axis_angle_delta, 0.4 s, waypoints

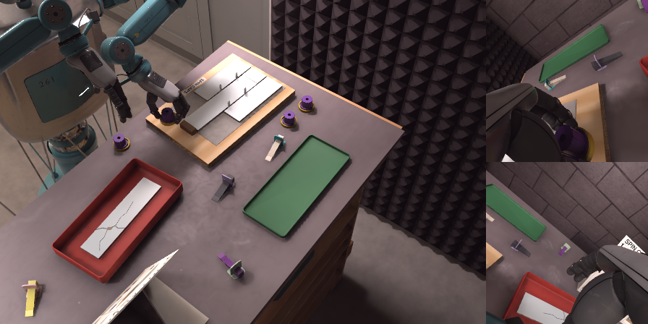R 508 -27 250, 0 0 -100, 100 0 0, 96, tips 15 -12 123, 21 106 124, 4 106 125. L 509 116 91, 2 0 -100, -83 -56 -2, 39, tips 15 -15 124, 24 -68 125, 6 -69 125. Base. Camera 1367 -391 1130, -46 41 -79, 69 72 -3

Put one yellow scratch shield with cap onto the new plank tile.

right position: 0.0 0.0 0.0
left position: 2.1 8.9 -0.1; rotation: 0.01 0.01 1.00 48.4; gripper: 2.4; thumb: 0.1 -1.5 -0.2; index: -0.1 0.7 -0.2; middle: 0.0 0.6 -0.2
base: 0.0 0.0 0.0
